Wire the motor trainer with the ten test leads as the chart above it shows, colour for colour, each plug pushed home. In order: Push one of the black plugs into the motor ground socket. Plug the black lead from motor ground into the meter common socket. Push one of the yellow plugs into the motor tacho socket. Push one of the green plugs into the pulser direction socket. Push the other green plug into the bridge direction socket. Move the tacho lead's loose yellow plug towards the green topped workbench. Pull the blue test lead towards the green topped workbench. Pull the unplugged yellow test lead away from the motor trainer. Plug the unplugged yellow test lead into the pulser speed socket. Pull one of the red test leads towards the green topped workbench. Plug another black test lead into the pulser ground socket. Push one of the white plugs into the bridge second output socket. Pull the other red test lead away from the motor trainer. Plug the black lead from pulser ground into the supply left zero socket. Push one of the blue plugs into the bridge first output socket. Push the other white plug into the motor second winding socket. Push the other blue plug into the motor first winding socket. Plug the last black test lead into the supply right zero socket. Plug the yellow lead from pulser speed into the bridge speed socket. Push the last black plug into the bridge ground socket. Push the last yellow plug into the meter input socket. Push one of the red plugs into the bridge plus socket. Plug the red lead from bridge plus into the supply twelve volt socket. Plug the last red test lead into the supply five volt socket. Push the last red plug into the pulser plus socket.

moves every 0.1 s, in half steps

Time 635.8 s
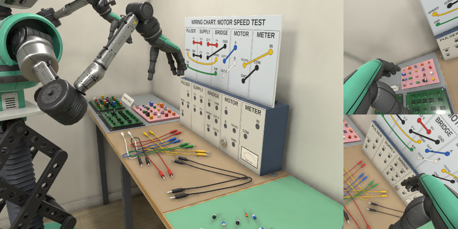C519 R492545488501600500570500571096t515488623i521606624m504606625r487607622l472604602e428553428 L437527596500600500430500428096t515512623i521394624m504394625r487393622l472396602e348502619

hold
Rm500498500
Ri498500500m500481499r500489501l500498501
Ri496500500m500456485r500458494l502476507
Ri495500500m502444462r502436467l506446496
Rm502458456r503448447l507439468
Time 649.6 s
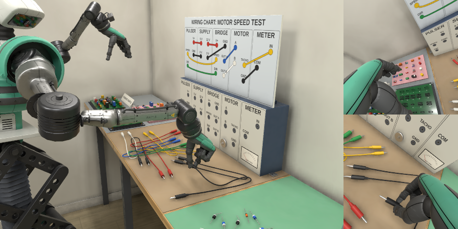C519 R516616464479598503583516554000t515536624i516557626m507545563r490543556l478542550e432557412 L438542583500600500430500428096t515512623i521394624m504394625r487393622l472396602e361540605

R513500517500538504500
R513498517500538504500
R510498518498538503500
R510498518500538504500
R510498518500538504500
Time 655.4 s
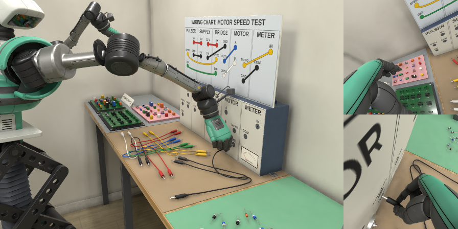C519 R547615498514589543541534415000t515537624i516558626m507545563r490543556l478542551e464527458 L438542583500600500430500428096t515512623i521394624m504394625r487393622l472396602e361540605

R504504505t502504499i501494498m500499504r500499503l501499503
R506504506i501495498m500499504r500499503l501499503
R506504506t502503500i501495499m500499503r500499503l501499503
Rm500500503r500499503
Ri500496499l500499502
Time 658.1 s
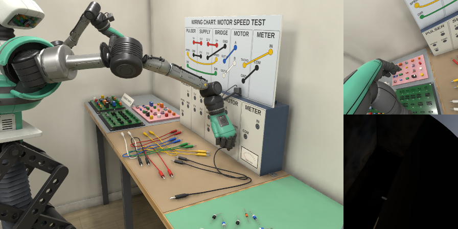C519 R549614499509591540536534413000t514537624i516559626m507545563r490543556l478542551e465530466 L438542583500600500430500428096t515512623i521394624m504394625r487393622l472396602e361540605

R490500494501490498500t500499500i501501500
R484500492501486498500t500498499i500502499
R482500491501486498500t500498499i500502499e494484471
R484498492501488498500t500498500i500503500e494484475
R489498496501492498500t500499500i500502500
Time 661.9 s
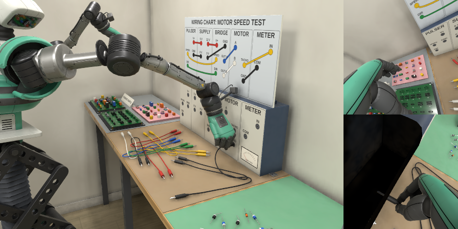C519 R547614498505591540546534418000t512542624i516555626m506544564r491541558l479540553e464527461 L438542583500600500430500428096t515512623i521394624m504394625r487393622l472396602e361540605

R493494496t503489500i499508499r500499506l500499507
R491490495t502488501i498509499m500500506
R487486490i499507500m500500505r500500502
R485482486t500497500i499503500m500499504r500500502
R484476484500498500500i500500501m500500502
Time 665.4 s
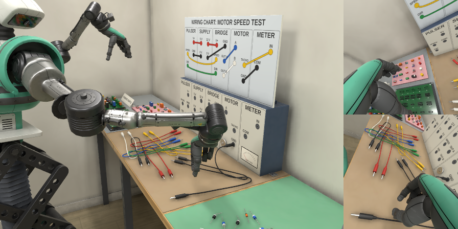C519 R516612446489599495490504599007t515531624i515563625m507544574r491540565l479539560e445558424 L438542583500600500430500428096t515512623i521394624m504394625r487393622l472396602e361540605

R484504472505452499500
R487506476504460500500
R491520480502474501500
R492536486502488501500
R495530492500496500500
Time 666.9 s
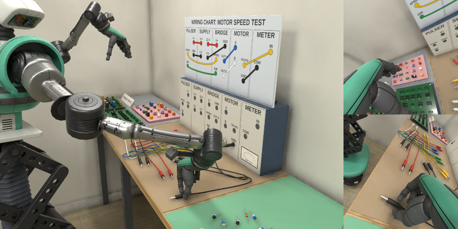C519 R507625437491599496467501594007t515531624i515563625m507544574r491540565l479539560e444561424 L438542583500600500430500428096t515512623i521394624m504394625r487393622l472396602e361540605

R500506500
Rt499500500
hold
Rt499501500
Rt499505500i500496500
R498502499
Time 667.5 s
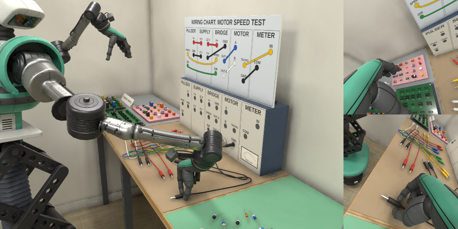C519 R508626437491599496467501594007t515531625i515562625m507544574r491540565l479539560e444561424 L438542583500600500430500428096t515512623i521394624m504394625r487393622l472396602e361540605

Rt500506500i501496500
Rt500507499i501495500
R499504502t500508499
Rt500508499i500497500
Rt500506498i500497499
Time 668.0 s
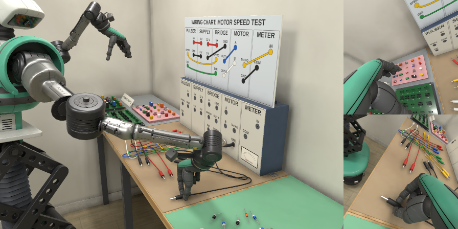C519 R508626437491599495467502594001t515534626i516558626m507544574r491540565l479539560e444561424 L437542583500600500430500428096t515512623i521394624m504394625r487393622l472396602e361540605

Rt501510496i501493497m500500497r499501498l500500498
Rt501510496i501492497r500500497l501500497
Rt501511497m500500497
Rm500500497r500500497l501501497
Rm500500497r500500497
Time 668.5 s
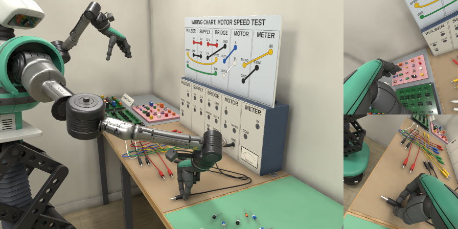C519 R508626437491599495467501594001t515535625i516557625m507544571r491540562l479539556e444561424 L438542583500600500430500428096t515512623i521394624m504394625r487393622l472396602e361540605

Ri501492498m500500497l500500498
Rm500500497r500500497l500500498
hold
Rm500500497l500501498
Rm500500497r499501498
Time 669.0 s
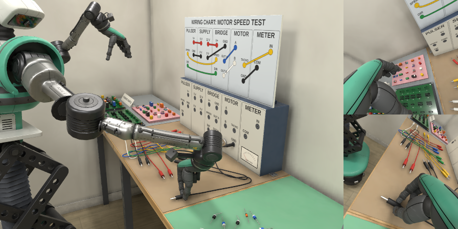C519 R508626437491599495467501594001t515535625i516556626m507544567r491540559l479540553e444561424 L438542583500600500430500428096t515512623i521394624m504394625r487393622l472396602e361540605

hold
Rt500512497m500501498l500501499
Ri502491497r500501499l500501499
R499502502t501513496
R500500500m500500499r500502499
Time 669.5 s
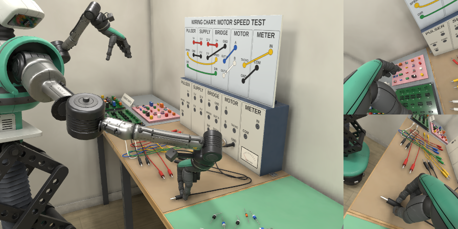C519 R507626437491599495467501594001t515535625i517556626m507545564r490542557l478542552e444561424 L437542583500600500430500428096t515512623i521394624m504394625r487393622l472396602e361540605

Rl500500499
R499496502
R499494502
R500488500
R498482499
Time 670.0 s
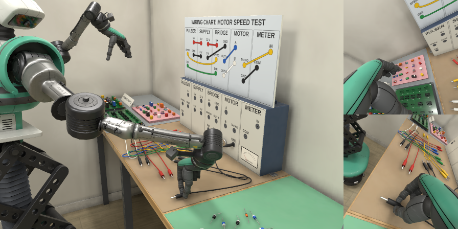C519 R508624437491599496467501594000t515536625i517557626m507545563r490543556l478542551e443561424 L438542583500600500430500428096t515512623i521394624m504394625r487393622l472396602e361540605

R498474499500504500500
R501468498498510499500
R502468501497520501500
R502472504497528501500
R504478505495536501500
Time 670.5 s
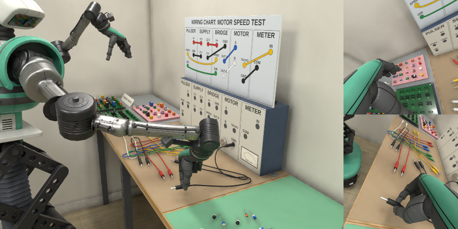C519 R508617438490599496482503598000t515536625i517557626m507545563r490543556l478542551e440559419 L438542583500600500430500428096t515512623i521394624m504394625r487393622l472396602e361540605

R509482508495538501500
R512486512495538501500
R514490515496538500500t502511497i501490496
R513492517497538501500
R513492517497538501500e483506490
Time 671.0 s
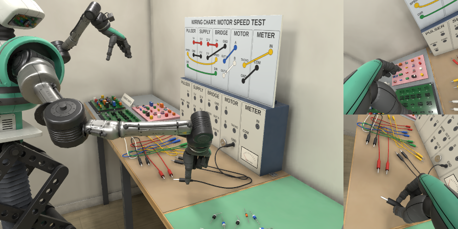C519 R511614441487599496516506599000t515536625i516557626m507545563r490543556l478542551e434563416 L438542583500600500430500428096t515512623i521394624m504394625r487393622l472396602e361540605

R514492515496536502500
R514492515496536502500
R514494515496538502500
R516492516496538502500
R516492516496538502500
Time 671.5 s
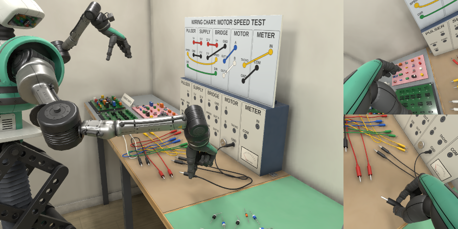C519 R515613446484599497547510588000t515536625i516557625m507545563r490543556l478542551e431563415 L438542583500600500430500428096t515512623i521394624m504394625r487393622l472396602e361540605

R514492515496538502500
R512492514496538502500
R513492517498538503500
R513492517498538503500e499492495
R514492515498538503500
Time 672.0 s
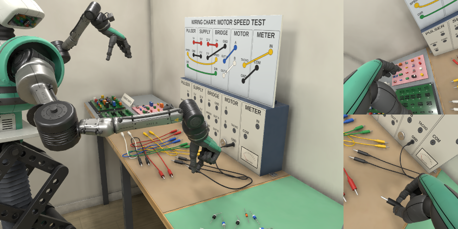C519 R518611450480598501573514567000t515536625i516557625m507545563r490543556l478542551e430563413 L438542583500600500430500428096t515512623i521394624m504394625r487393622l472396602e361540605

R514492515498536503500
R514492515498536503500
R514492515498538503500
R514492515500538504500
R514492515500538504500
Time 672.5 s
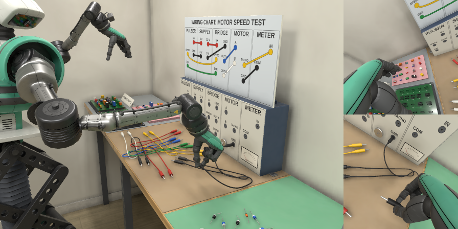C519 R522609454478597507590518540000t515536625i516557625m507545563r490543556l478542551e431562413 L438542583500600500430500428096t515512623i521394624m504394625r487393622l472396602e361540605

R514492515500538504500
R514492515500538504500
R514492515500538504500e512482503
R512492514500538504500e512482503
R512492514500538504500e514482504
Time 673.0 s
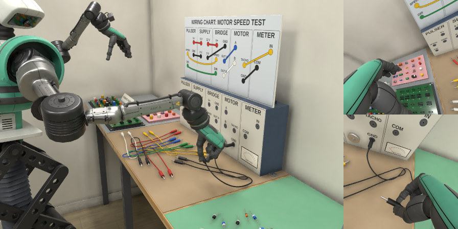C519 R525607458478596514597521508000t515536625i516557625m507545563r490543556l478542551e434558414 L438542583500600500430500428096t515512623i521394624m504394625r487393622l472396602e361540605

R512494514501538503500e518484506
R514492515501538503500
R514492515502538504500
R512490514502538504500
R512492514502538504500
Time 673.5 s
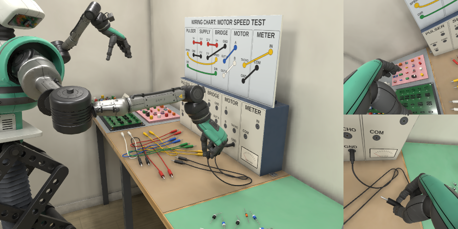C519 R529605462481596522595524479000t515536625i516557625m507545563r490543556l478542551e438554416 L438542583500600500430500428096t515512623i521394624m504394625r487393622l472396602e361540605

R512492514502536504500
R512492514502536504500
R512492514502538504500
R512492514502538504500
R512492514502538504500
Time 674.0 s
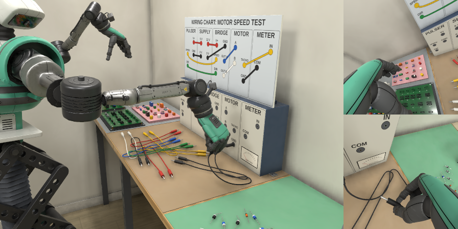C519 R532604466486594530582528450000t515536625i516557625m507545563r490543556l478542551e444548420 L438542583500600500430500428096t515512623i521394624m504394625r487393622l472396602e361540605

R511492516503538502500
R511492516503538502500
R512492514503538502500
R512492514503538502500
R512492514503538502500
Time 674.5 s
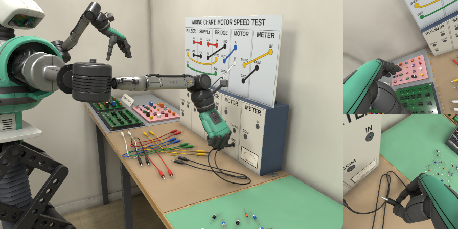C519 R536602471497593537558532425000t515536625i516557625m507545563r490543556l478542551e449539425 L438542583500600500430500428096t515512623i521394624m504394625r487393622l472396602e361540605

R511492516503538502500
R512494514504536500500
R513496513504536500500
R522496513502526501500
R535496516
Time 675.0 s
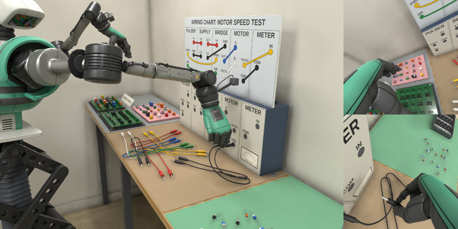C519 R540600474507592539535535413000t515536625i516557625m507545563r490543556l478542551e455530434 L438542583500600500430500428096t515512623i521394624m504394625r487393622l472396602e361540605

R530498513500502500500
R514498508
R502498501
Rt503510497
hold
